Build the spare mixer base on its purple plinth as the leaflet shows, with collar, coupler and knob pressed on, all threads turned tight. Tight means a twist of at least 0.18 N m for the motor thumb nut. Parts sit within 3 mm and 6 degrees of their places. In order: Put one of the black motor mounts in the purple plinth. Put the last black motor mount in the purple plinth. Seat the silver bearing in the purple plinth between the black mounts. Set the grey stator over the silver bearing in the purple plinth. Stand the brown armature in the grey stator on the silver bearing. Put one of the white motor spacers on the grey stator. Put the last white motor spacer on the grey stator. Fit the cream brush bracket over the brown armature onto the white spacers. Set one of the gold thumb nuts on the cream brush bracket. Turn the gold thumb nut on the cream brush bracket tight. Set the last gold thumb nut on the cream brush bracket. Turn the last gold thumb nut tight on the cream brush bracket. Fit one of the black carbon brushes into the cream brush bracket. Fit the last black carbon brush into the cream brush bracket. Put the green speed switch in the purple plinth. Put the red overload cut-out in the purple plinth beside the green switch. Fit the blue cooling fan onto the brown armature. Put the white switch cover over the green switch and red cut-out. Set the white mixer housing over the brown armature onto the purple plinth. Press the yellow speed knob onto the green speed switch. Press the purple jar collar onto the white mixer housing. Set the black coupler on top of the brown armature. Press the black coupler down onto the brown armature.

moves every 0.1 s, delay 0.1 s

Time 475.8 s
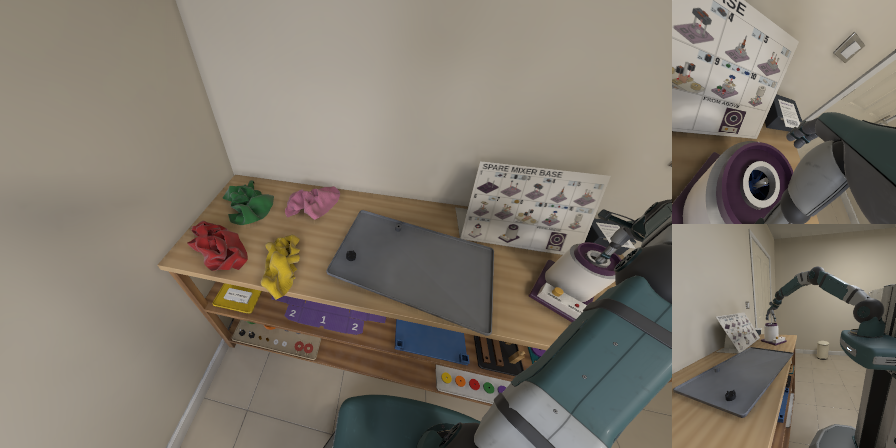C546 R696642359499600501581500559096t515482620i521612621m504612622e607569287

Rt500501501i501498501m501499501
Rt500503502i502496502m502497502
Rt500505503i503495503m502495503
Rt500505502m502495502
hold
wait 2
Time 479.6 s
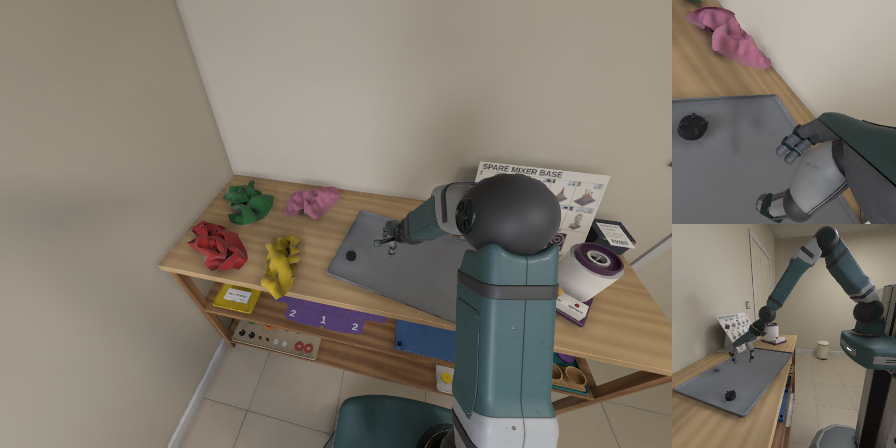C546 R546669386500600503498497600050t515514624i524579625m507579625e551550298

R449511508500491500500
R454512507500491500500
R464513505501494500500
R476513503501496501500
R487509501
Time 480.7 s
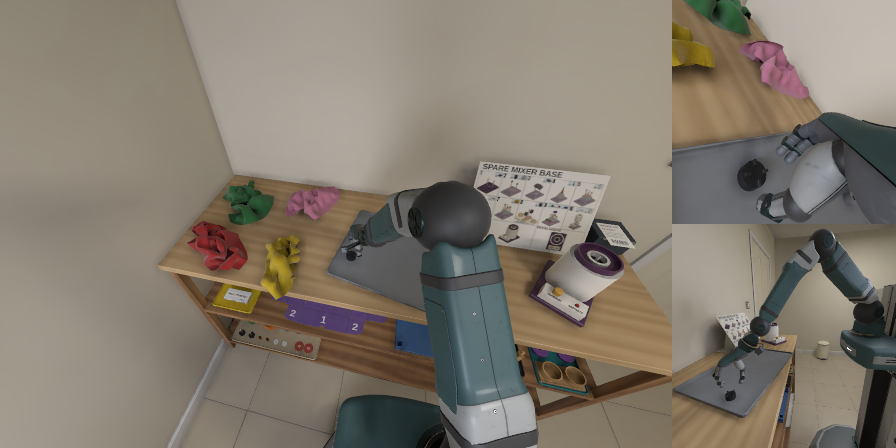C546 R521678391499600503482497598050t515514624i524579625m507579625e540558306

R493517502500499500500
R494518501500499500500
R496515501
R498511500
R499506500
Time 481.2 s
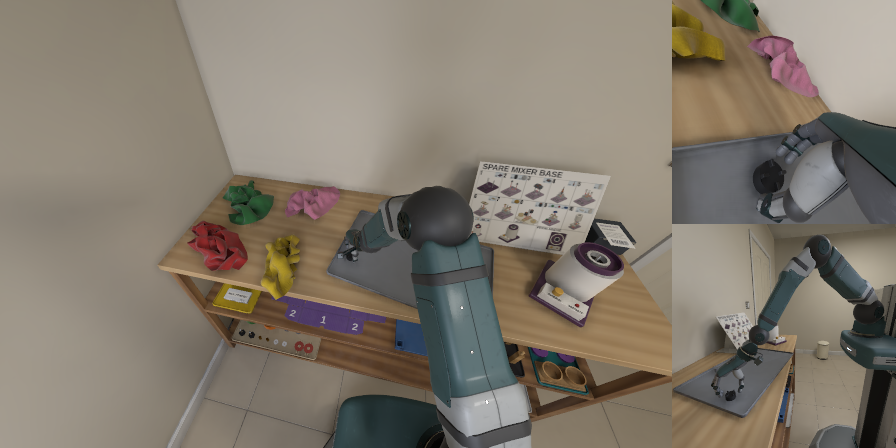C546 R518685391499600503481497598050t515514624i524579625m507579625e538564310

R500502500
hold
hold
Rt500506500i500495500m500495500
hold
Ri500495500m500495500
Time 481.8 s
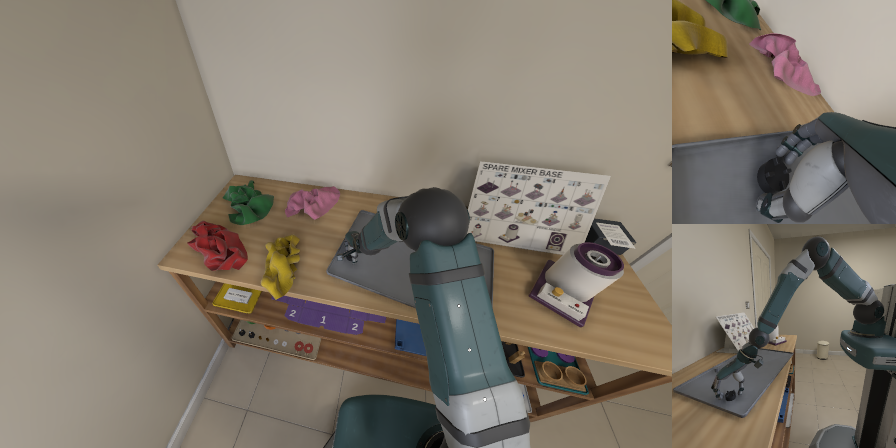C546 R517688392499600503481497598048t515515624i524578625m507578625e537565311

Rt500504500i500495500m500495500
Ri500495500m500495500
Rt500503500i500495500m500495500
Rt500503500i500495500m500495500
Rt500499500i500501500m500495500
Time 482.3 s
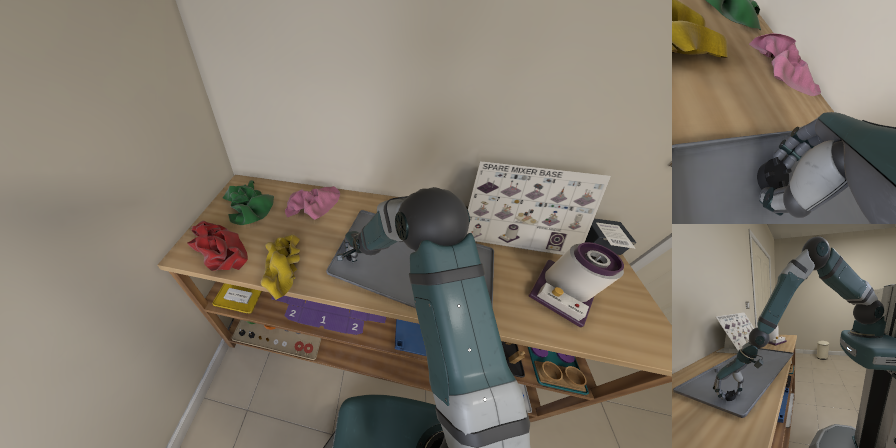C546 R517688392499600503481497598034t516521624i524570625m507570625e537565311

Rt500504499i500498499m500499499
Rt501515497i499494498m500495498
Rt501519496i499492498m499494497
hold
Ri499491498m500492497
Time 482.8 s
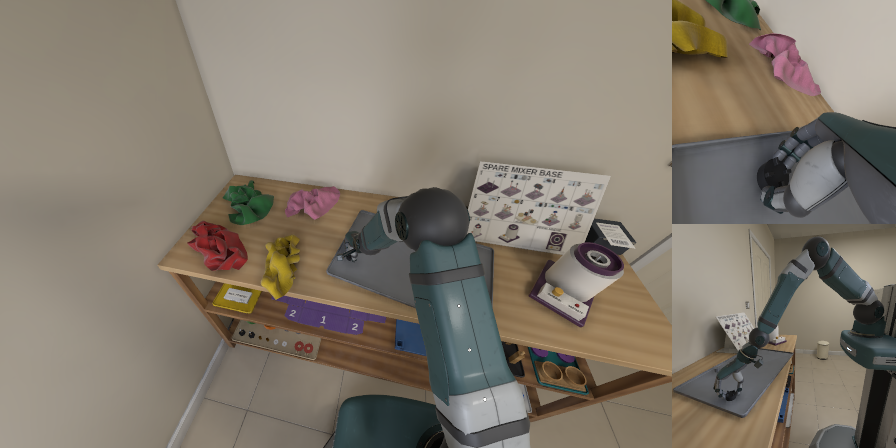C546 R517688392499600503481497598030t516523624i524569625m506568625e537565311

hold
hold
R511492498500502500500
R524484496500504500500
R537482493500506500500
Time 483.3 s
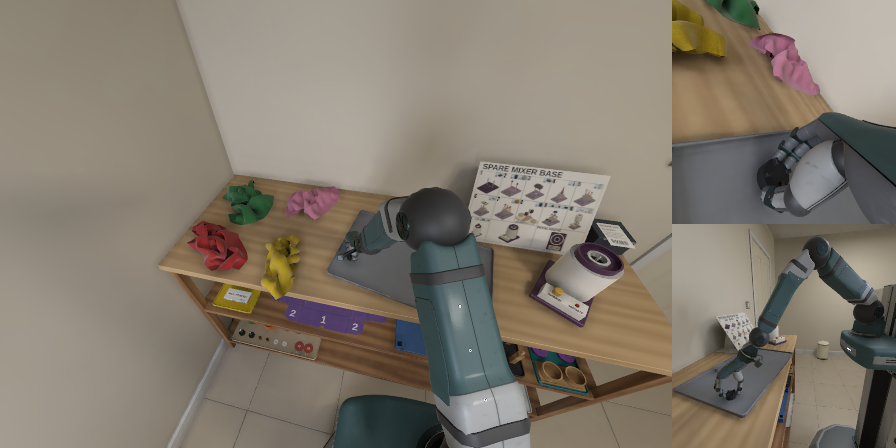C546 R518687391499600503481497598030t516523624i524568625m507568625e538564310

R547483492500509500500
R552485492500510500500t501518495i499491498
R554485491500510500500t501521494i499490497m499491497
R554486491500510500500t502522494i498489497m499490497
R554486491499511500500t502523493i498488497m499489496
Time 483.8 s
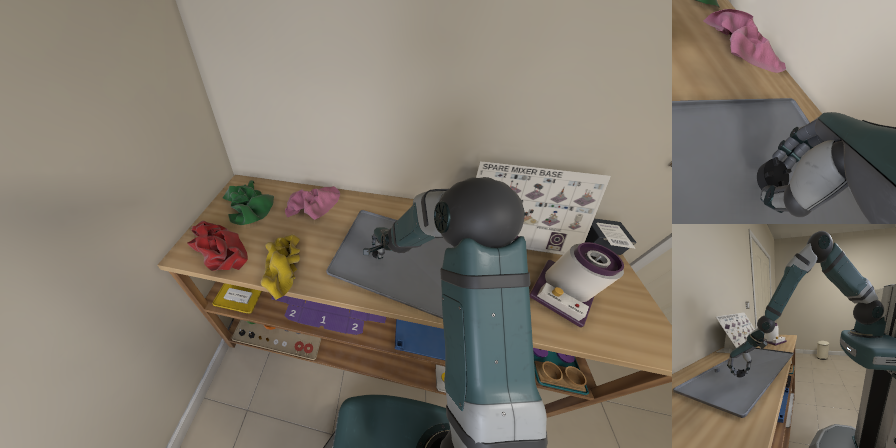C546 R543677387500600504498496600029t515523624i524568625m506568625e549555304

R555486491499511500500
R555485491500511500500
R555486490500511500500
R555486491500511499500
R554486491500510499500
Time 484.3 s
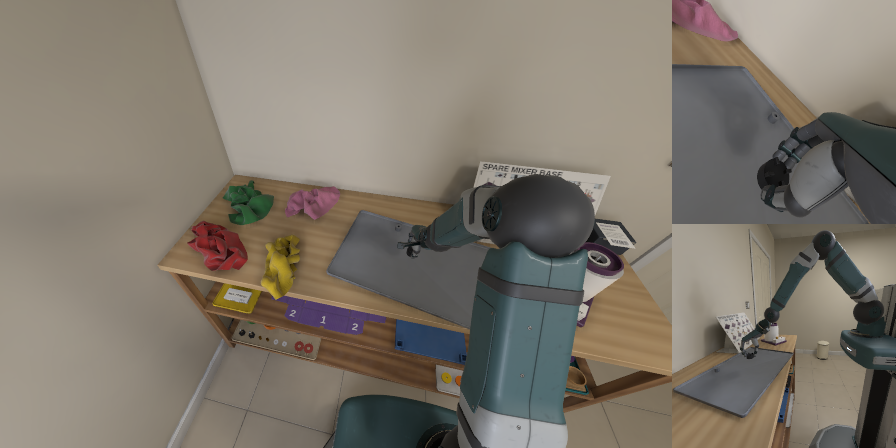C546 R568670382500600503517497599029t515524624i524568625m506567625e560549296

R554486490499511500500
R555485490499511500500
R555486491500510500500
R555486490500510499500
R555486490500510500500
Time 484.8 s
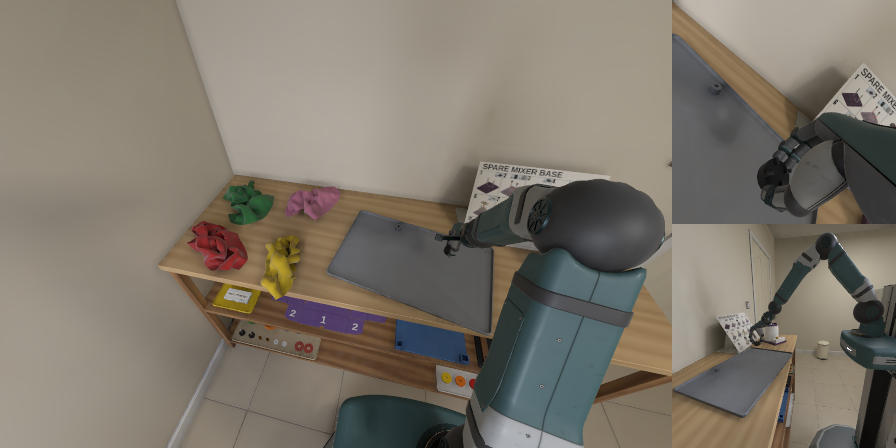C546 R597663377500600503536497593029t515524624i524568625m506567625e569547290

R554486490500510500500
R554486490500510500500
R554486490500510500500
R555486489500509500500
R554486489500509499500
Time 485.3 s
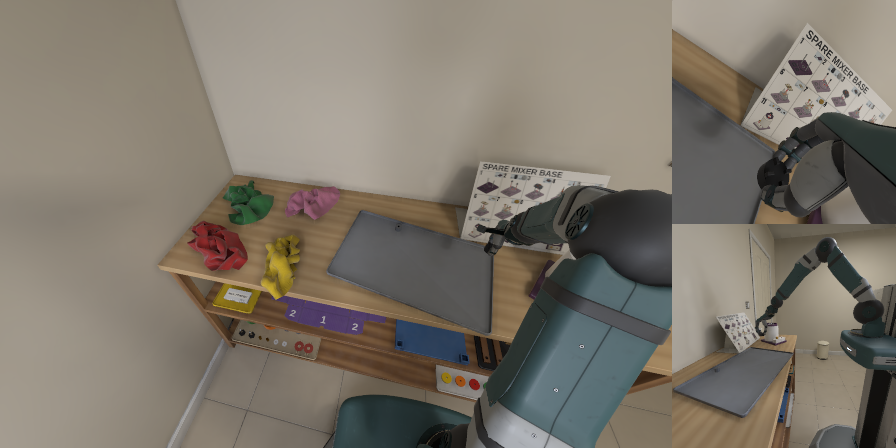C546 R628654372501600503555498583029t515524624i524568625m506567625e578547286

R554485490500509499500
R554485490500509500500
R554486490500508500500
R553486490500508499500
R553486490500508499500
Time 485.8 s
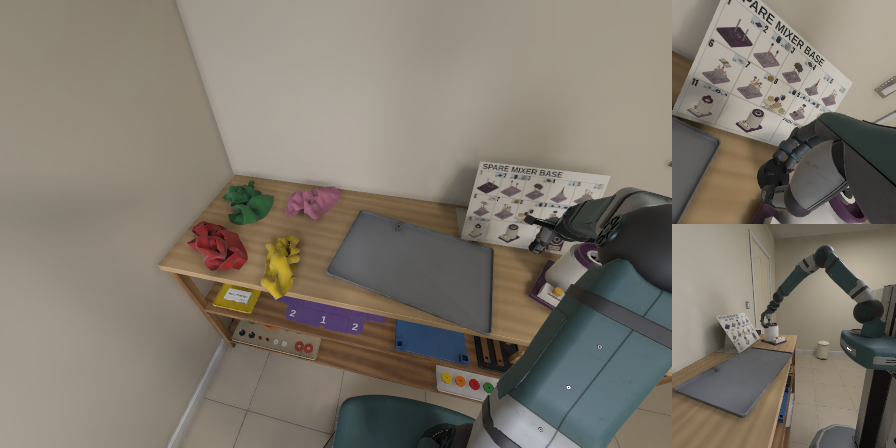C546 R657646367501600502568498573029t515524624i524568625m506567625e588551285

R553486490500507499500
R553486490500507499500
R550488490500507500500
R545491491500506500500
R535497493500504499500
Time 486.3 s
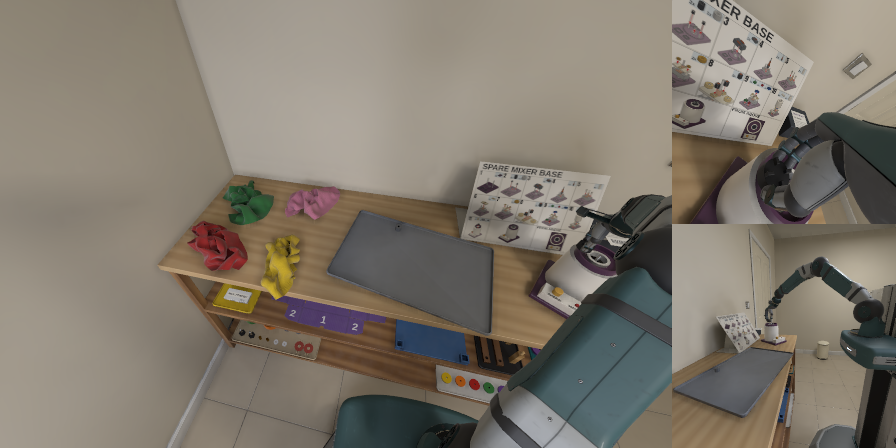C546 R685639362501600502577498563029t515524624i524568625m506567625e600560286

R524502495501503499500
R512503497
R504501498
hold
hold
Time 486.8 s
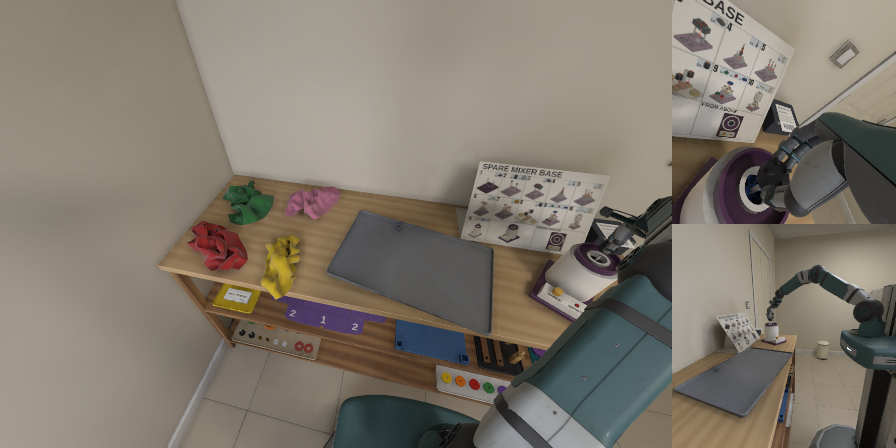C546 R696639360502600502580497560029t515524624i524568625m506567625e606567286

R500500500
R500502500
R500504499499500501500
R500505498
R500506499499500501500t501523493i498487496
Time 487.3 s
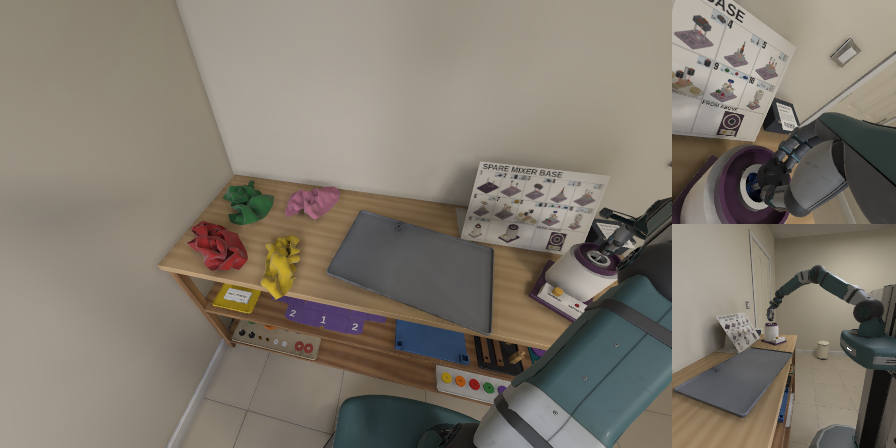C546 R696640359501600502580498560029t515524624i524568625m506567625e606567286

R500506499
R500505500
R500505500
R500505500
R500505500
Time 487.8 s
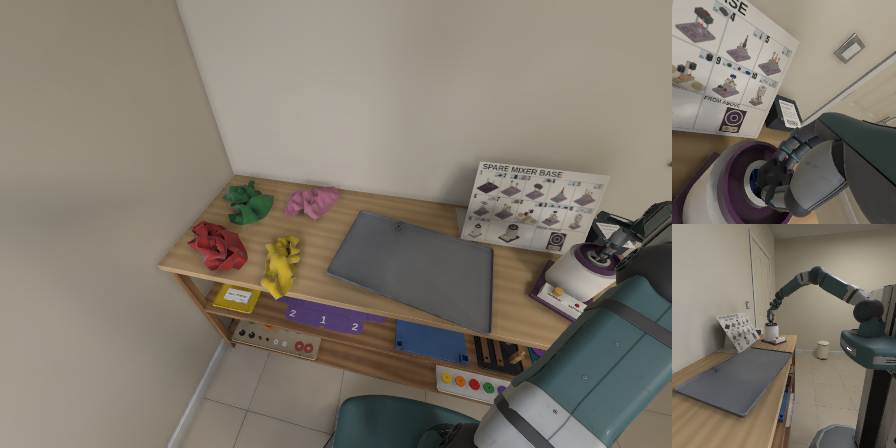C546 R696643359500600501580499560029t515524624i524568625m506567625e607568287

R500505500
R500504500
R500504500
hold
hold
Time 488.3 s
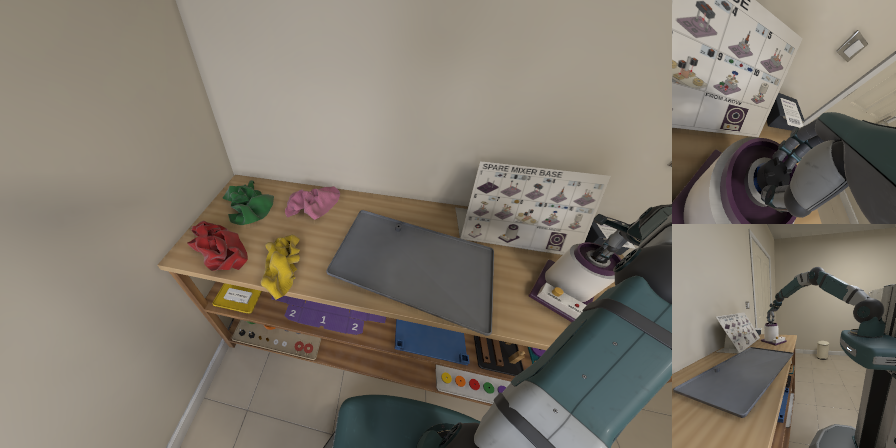C546 R696646359500600501580499560029t515524624i524568625m506567625e607569287

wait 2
R500500500
hold
R501501500
R501502500
R500503500
hold
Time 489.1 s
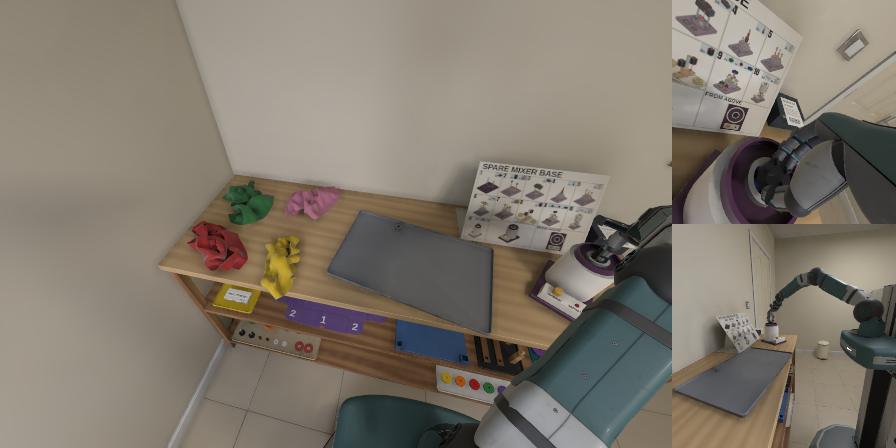C546 R697646359500600501580499560029t515524624i524568625m506567625e608569287

R500501500
hold
hold
Rm501490497
Rt501519495i499489497m501492497
Rt500507499i499496499m500497499
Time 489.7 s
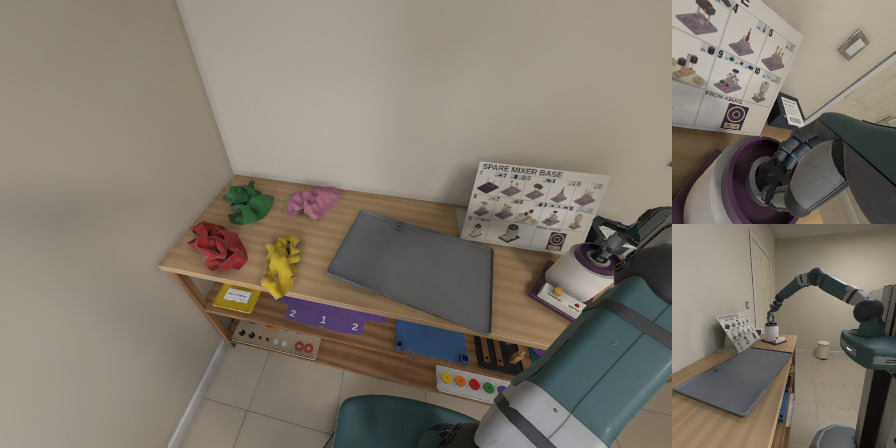C546 R697647359500600501580499560029t515524624i524568625m506568625e608570287

Rt500499500i500501500m499501500
Rt500497500i500503500m499503500
Rt500497500i500504500m499504500
hold
Rm500503500
